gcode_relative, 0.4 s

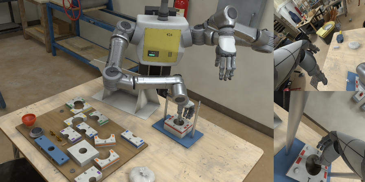R 458 122 79, 2 -2 -100, -69 72 -3, 36, tips 14 24 134, 25 76 135, 6 77 135, -12 76 131. L 621 195 463, 0 0 -100, -100 0 0, 104, tips 9 10 133, 25 -112 135, 6 -113 135, -11 -113 131. Base. Camera 1613 -204 953, -85 4 -52, 2 100 6

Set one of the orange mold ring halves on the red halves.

T1 G91 G1 X29.5 Y-85.8 Z23.0 A0.5 B0.9 C-5.4 S58.7
T1 M100 (thumb) -2.8 -11.8 0.0
T1 M100 (index) 0.1 12.9 0.1
T1 M100 (middle) 0.0 13.7 0.1
T1 M100 (ring) -0.1 14.0 0.2
T2 G91 G1 X-0.1 Y-0.5 Z0.1
